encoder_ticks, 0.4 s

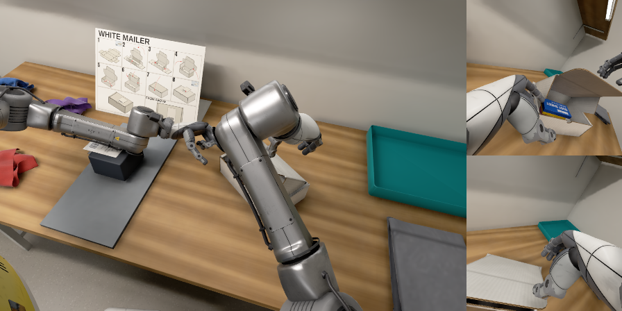R joints 59 24 -45 106 29 -104 87, 680 -32 257, 6 22 -97, 95 -31 -1, 61, tips 12 12 134, 25 90 135, 6 89 135, -11 90 131. L joints 27 59 -57 99 -1 5 131, 618 167 110, 4 -91 -41, -100 -4 -2, 43, tips 12 -10 134, 16 -92 135, 7 -47 80, -11 -43 71. Torso joints 762. Base. Camera 267 -281 754, 45 47 -76, 74 -67 3
2724,2323,1534,3253,2379,861,3037,61,12,12,134,25,90,135,6,89,135,-11,90,131,2350,2721,1401,3177,2041,2103,3544,43,12,-10,134,16,-92,135,7,-47,80,-11,-43,71,762,0,0,2048

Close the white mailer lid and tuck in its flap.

2709,2329,1541,3264,2354,869,3056,61,13,12,134,25,90,135,6,89,135,-11,91,131,2324,2713,1431,3190,2038,2071,3540,42,13,-10,134,16,-92,135,7,-46,80,-11,-44,71,761,0,0,2050
